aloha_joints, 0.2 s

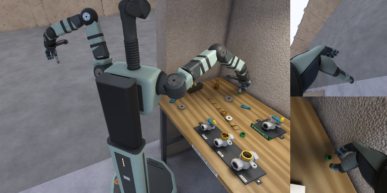R joints 116 24 -28 70 -20 -5 1, 589 -514 41, 0 -1 -100, 94 -35 0, 31, tips 12 18 104, 20 61 105, 5 61 105, -9 34 56. L joints 167 10 -115 111 -43 -23 -7, 75 629 319, 0 3 -100, -31 -95 -3, 81, tips 13 10 103, 18 -89 104, 3 -89 105, -11 -90 102. Torso joints 719. Base. Camera -662 -470 810, 70 41 -58, 46 -88 -7
[2.918, 0.178, -2.006, 1.940, -0.744, -0.397, -0.125, 1.00, 0.013, 0.010, 0.103, 0.018, -0.089, 0.104, 0.003, -0.089, 0.105, -0.011, -0.090, 0.102, 2.022, 0.413, -0.497, 1.221, -0.345, -0.090, 0.026, 0.39, 0.012, 0.018, 0.104, 0.020, 0.061, 0.105, 0.005, 0.061, 0.105, -0.009, 0.034, 0.056, 0.719, 0.000, 0.000, 0.000]

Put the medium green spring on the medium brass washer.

[2.917, 0.177, -2.005, 1.940, -0.744, -0.397, -0.125, 1.00, 0.013, 0.010, 0.103, 0.018, -0.089, 0.104, 0.003, -0.089, 0.105, -0.011, -0.090, 0.102, 2.012, 0.409, -0.490, 1.211, -0.340, -0.091, 0.032, 0.38, 0.013, 0.018, 0.105, 0.020, 0.061, 0.105, 0.005, 0.062, 0.105, -0.008, 0.034, 0.056, 0.719, 0.000, 0.000, 0.000]
